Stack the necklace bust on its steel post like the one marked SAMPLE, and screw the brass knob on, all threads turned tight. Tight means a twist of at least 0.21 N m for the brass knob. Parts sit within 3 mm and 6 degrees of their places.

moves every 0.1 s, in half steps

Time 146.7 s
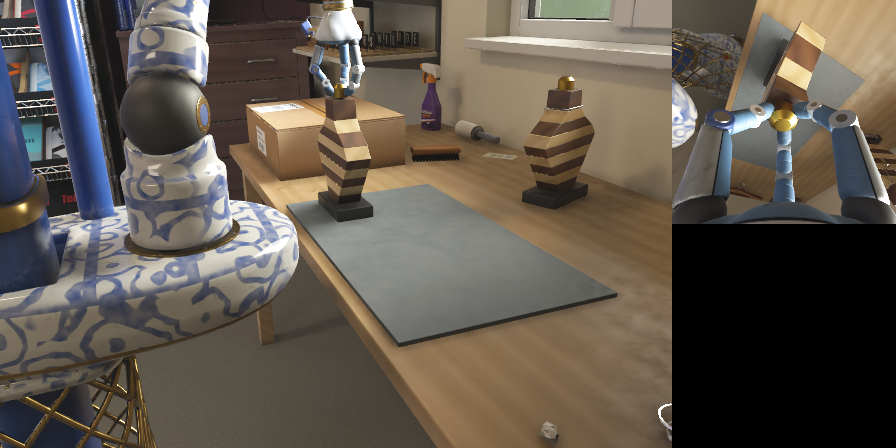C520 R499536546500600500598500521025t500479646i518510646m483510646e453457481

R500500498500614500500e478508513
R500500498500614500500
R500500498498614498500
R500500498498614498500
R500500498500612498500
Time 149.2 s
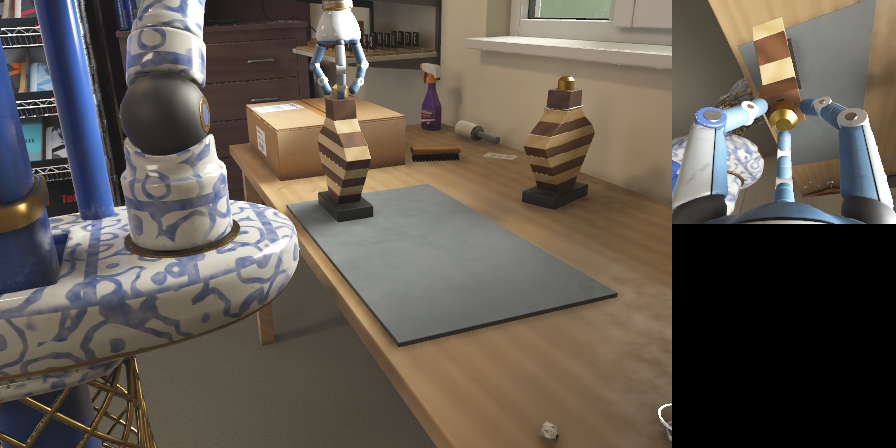C520 R499536546500600500594499466044t500470646i525515646m473516646e449458483

R500500500500382502500i501500500
R502500500500382502500t500500501
R500500500500382502500
R498498500500382502500
R500498500500382502500m501500500e511498492
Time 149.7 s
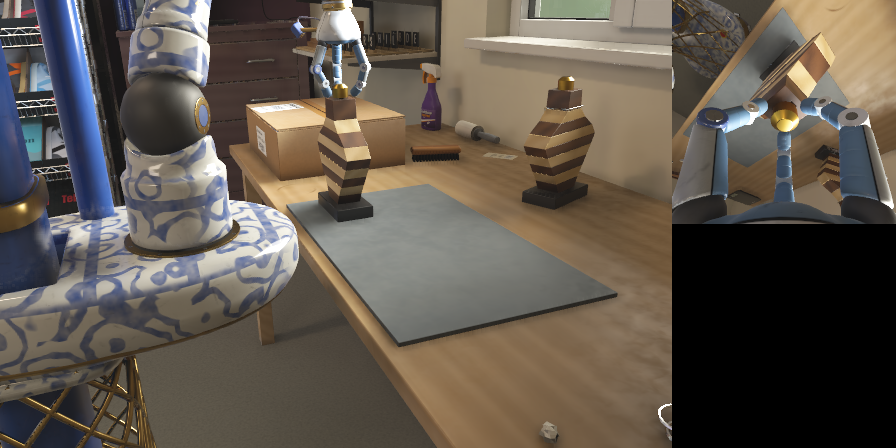C520 R499535546500600500573500568045t500470647i526515646m473515647e455456480

R500500500500382502500
R498500500500382502500
R502500500500382500500
R502500498500382500500
R500500500500382502500
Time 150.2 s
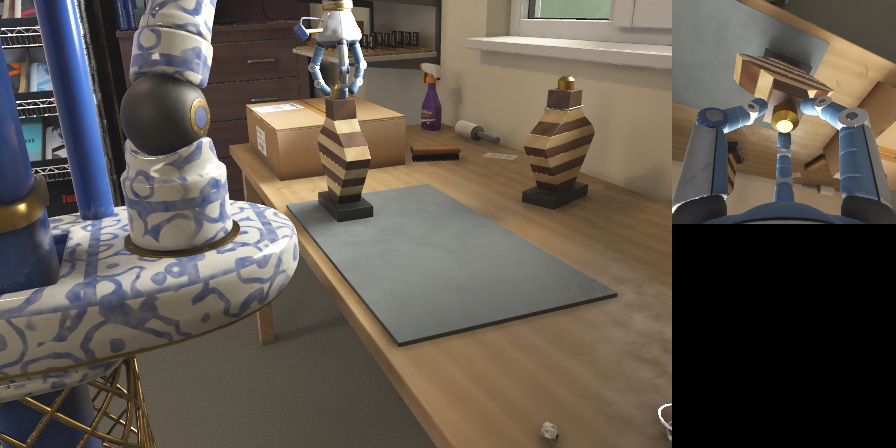C520 R499536546500600500472500596044t500470647i526515646m474515647e459456477

R500498500500382502500
R500500500500382502500
R498500500500382502500e509498494
R500500500502382500500
R500500500502382500500
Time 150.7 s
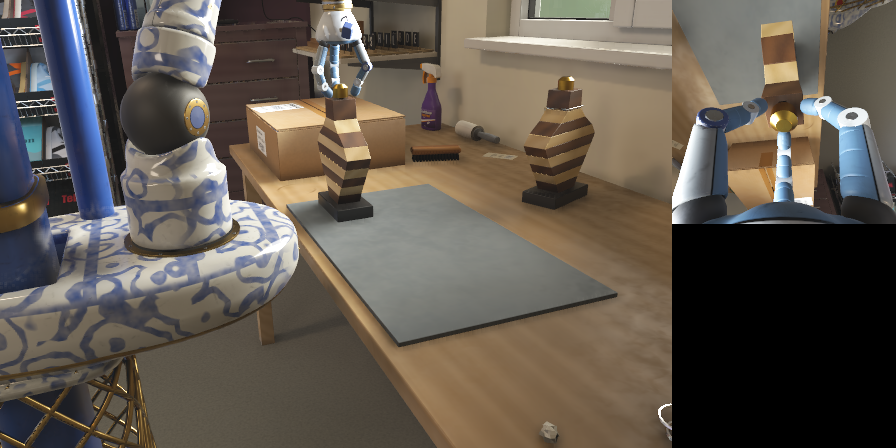C520 R499536546500600500402500519044t500470647i526515646m474515647e462456475

R500498498500382500500
R500500500500382502500
R500500500500390502500
R500500500500430500500
hold
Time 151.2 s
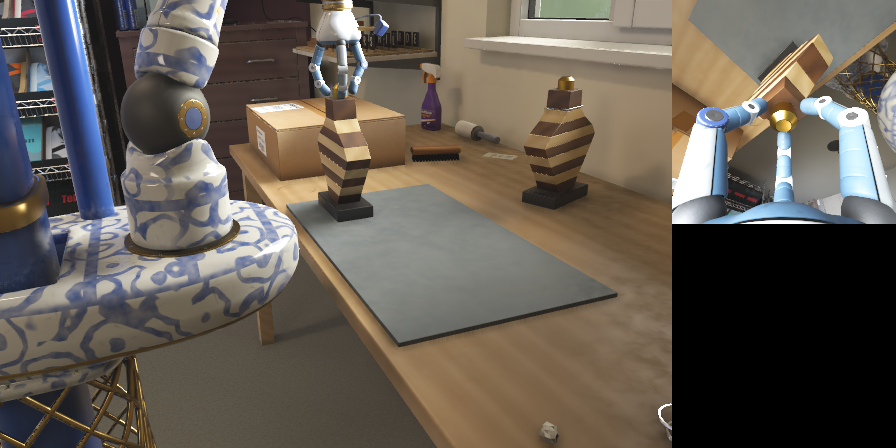C520 R499536546500600500421500438044t500470647i526515646m474515647e466456473

hold
hold
R500498500500504500500t500506500i496498501m505497500
R500498500500506500500
R500500500t500506500m505497500
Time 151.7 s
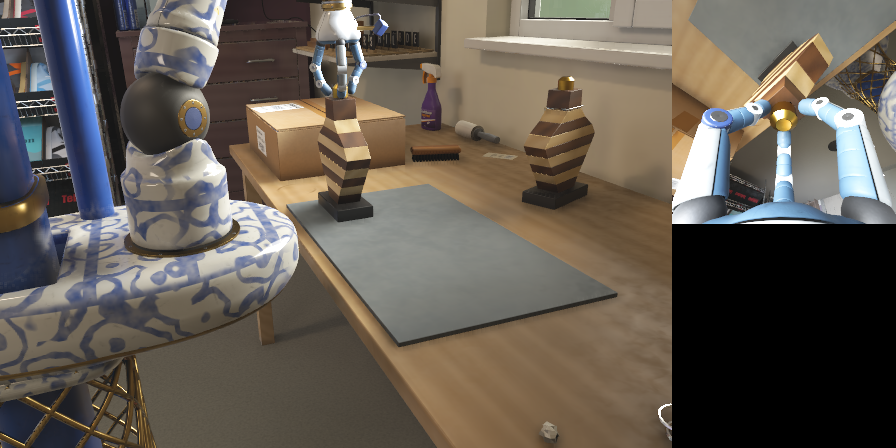C520 R499535546500600500420500440036t500475647i523513647m478513647e466456473

Rt500506500i495497500m505497500
Rt500506500i495497500m505497500
Rt500501500i494497500m505497500
Rt500500499i495497499m501499499
Rt500506498i495497498m505497498
Rt500513495i488493494m512493494
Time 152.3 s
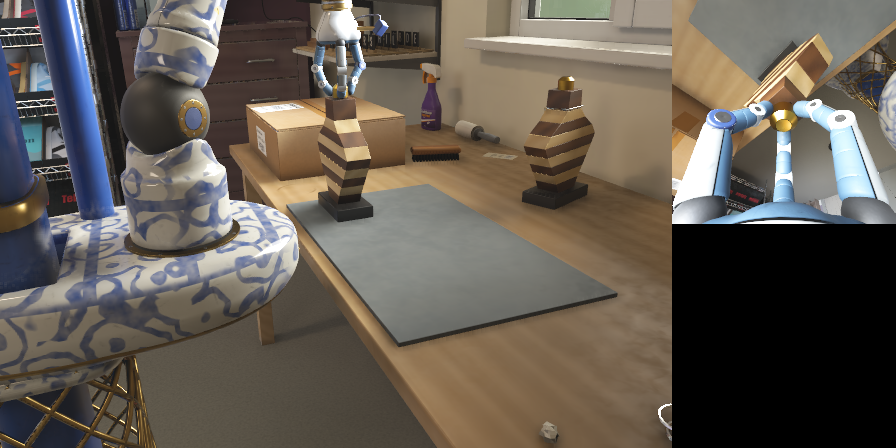C520 R499536546500600500420500440027t500478647i518510647m482511647e466456474

R500500500500506500500t500516494i485492492m516491492
R498500498500534500500
R498500498500566500500m515490492e485500505
R498500498500592500500i484492492m515489492
R498498498500610500500t500516493i482491491m517488490
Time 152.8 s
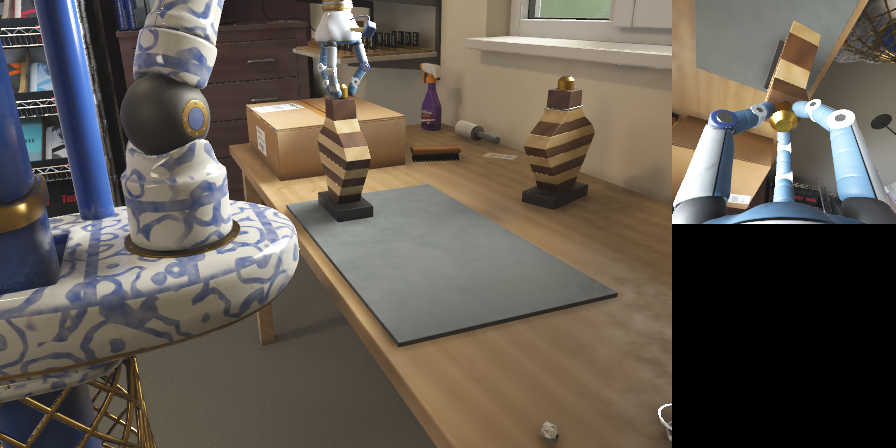C520 R499536546500600500401500490025t500479647i518509647m483511647e464456474

R500500498500618500500t500518492i480490489m519487489
R500500500500618498500t500518491i480490488m520487487
R498500500498616498500m520487488
R498500500498618500500
R500500500500618500500e482500510
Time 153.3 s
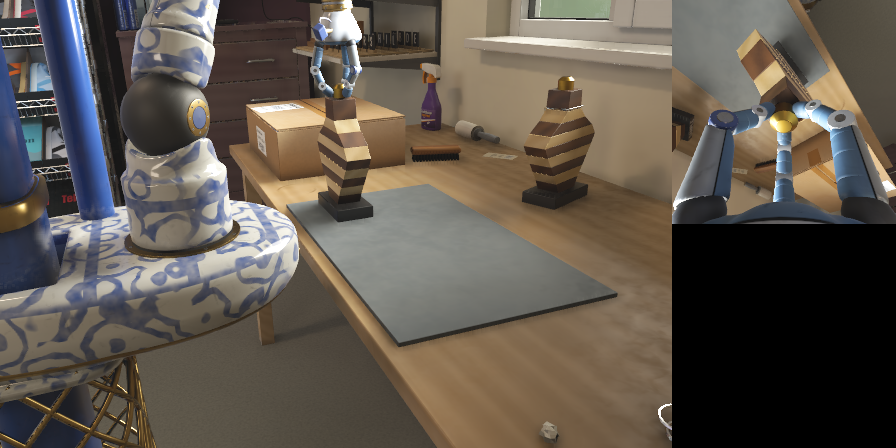C520 R499536546500600500445500584024t500480647i518509646m483511646e461456476

R500500498500618498500
R500500500500618498500
R500500500500616500500
R500500500500616500500
R500500500500618500500
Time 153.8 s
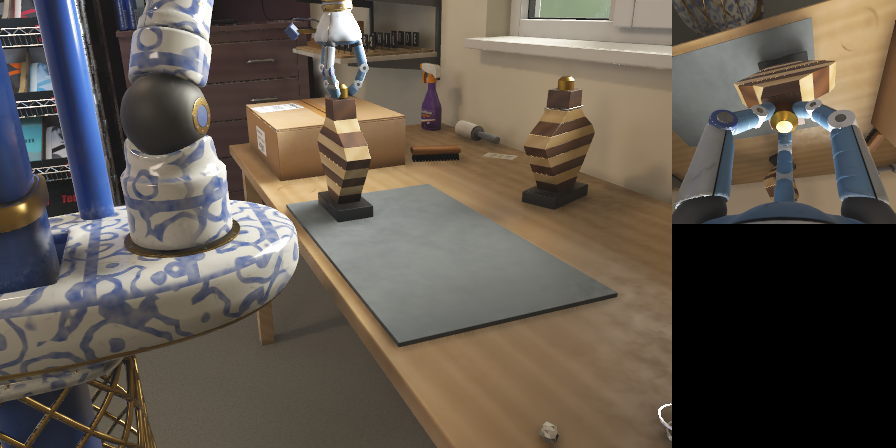C520 R499536546500600500549500587024t500480647i518509646m483511646e457456479

R500500500500618498500t500517492i479491489m519485488e480504512
R500500498500618498500
R500500498500618500500
R502500498500618500500
R502500498500618500500
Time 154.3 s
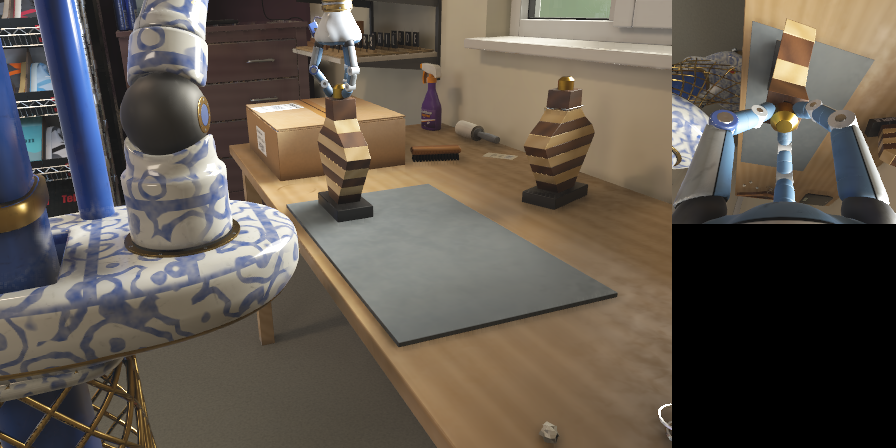C520 R498536546500600500600500497024t500480647i518510646m483511646e452457481

R500500498500618498500e477508515
R500500498498616498500
R500500498498616498500
R502500498500618500500
R500500498500618500500
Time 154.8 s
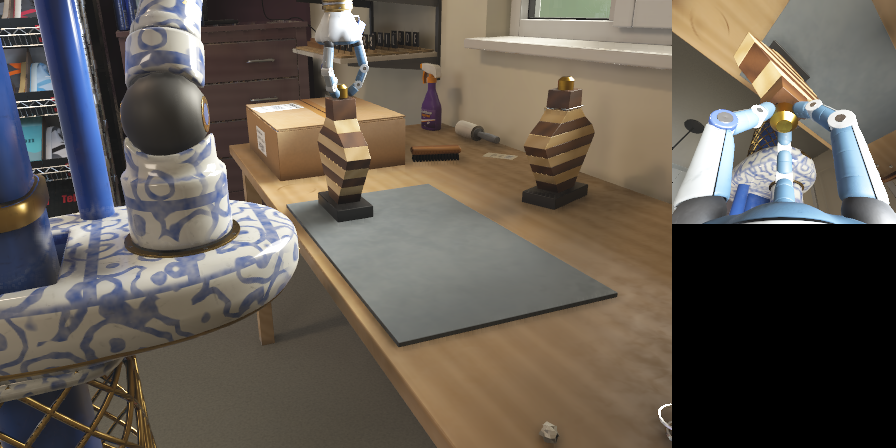C520 R499536546499600500543500410024t500480647i518510646m483511646e447459485

R500500498500618498500
R500498498500618498500e473514520
R500498498500618498500
R500498498500608500500
R500498498500568500500
